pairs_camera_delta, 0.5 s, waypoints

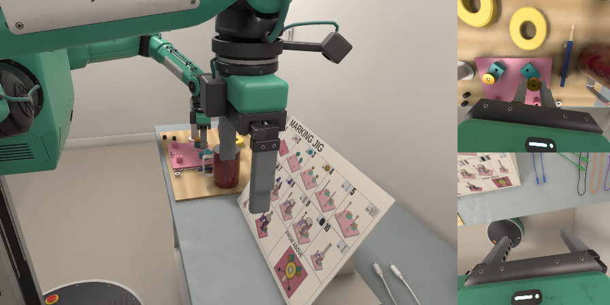R 15 24 392, -2 90 44, 27 43 -86, 110. L -89 -34 1177, -2 89 45, 10 45 -89, 27. Base. Camera 579, 2 -90 -44

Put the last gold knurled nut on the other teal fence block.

R: rotation rx=+0.0 ry=+0.0 rz=-0.1 | L: position x=-1 y=+21 z=+11 rotation rx=+0.0 ry=+0.4 rz=+0.3 grip=-8 | base forward=+0 left=+0 turn_left=+0.0
